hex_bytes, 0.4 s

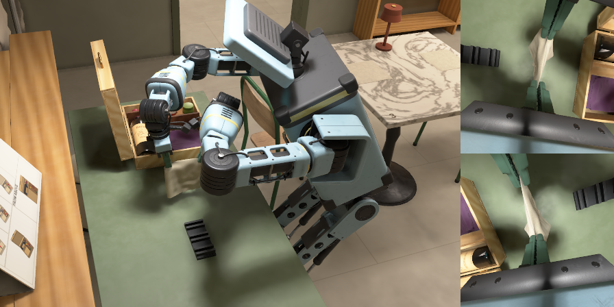R -164 1043 1253, 15 99 4, 23 0 -97, 2. L -59 1040 1280, -37 93 -9, -24 0 97, 4. Base. Camera 1192, 2 62 78, 100 -3 0

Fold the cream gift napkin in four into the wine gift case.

85473476A7D0800940FFF80F83275778780092AF0E800800800
